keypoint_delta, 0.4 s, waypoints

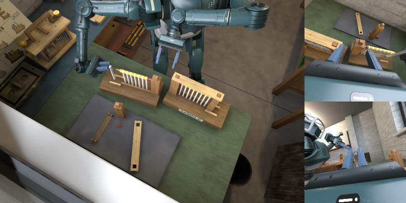R -206 861 545, 80 -52 -28, -32 3 -95, 15. L 73 806 527, -25 66 -71, -95 -2 32, 68. Base. Camera 1907, 1 92 38, 100 -1 0

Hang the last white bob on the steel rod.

R503510503495501486505500515 L500500500500500500500500500 B500500500
